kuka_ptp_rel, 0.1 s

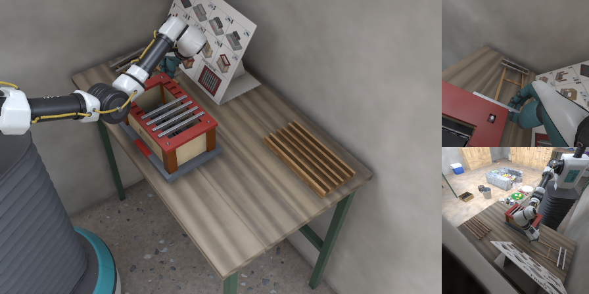R joints 56 20 58 51 -101 -54, 604 -300 91, -13 9 -99, 55 83 0, 4, tips 14 36 125, 25 55 126, 6 56 125, -10 43 55, -22 42 50. Torso joints 311. Base. Camera -384 -939 1071, 60 27 -76, 41 -91 0

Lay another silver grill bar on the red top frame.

PTP_REL {A1 0.98, A2 0.39, A3 1.73, A4 0.70, A5 -1.77, A6 1.71}
GRIP(0.0)
